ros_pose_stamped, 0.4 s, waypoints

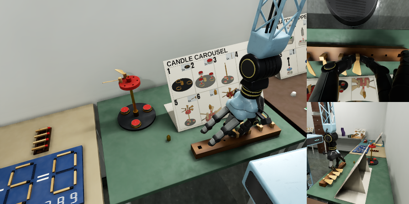R 432 66 58, 0 7 -100, -5 100 7, 7, tips 0 -17 176, 30 120 161, 0 13 179, -30 120 161. Camera -7 419 653, 76 -9 -64, -20 -97 -10
pose: {position: {x: 0.4318, y: 0.0663, z: 0.0575}, orientation: {x: 0.025, y: -0.999, z: -0.034, w: 0.001}}
gripper: {position: 0.0069}
thumb: {thumb_x: 0.0000, thumb_y: -0.0169, thumb_z: 0.1759}
index: {index_x: 0.0303, index_y: 0.1204, index_z: 0.1606}
middle: {middle_x: 0.0000, middle_y: 0.0133, middle_z: 0.1785}
ring: {ring_x: -0.0303, ring_y: 0.1201, ring_z: 0.1607}

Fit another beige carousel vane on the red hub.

pose: {position: {x: 0.4340, y: 0.0732, z: 0.0843}, orientation: {x: 0.025, y: -0.999, z: -0.034, w: 0.001}}
gripper: {position: 0.0000}
thumb: {thumb_x: 0.0000, thumb_y: -0.0059, thumb_z: 0.1719}
index: {index_x: 0.0303, index_y: 0.1087, index_z: 0.1697}
middle: {middle_x: 0.0000, middle_y: -0.0027, middle_z: 0.1715}
ring: {ring_x: -0.0303, ring_y: 0.1076, ring_z: 0.1690}
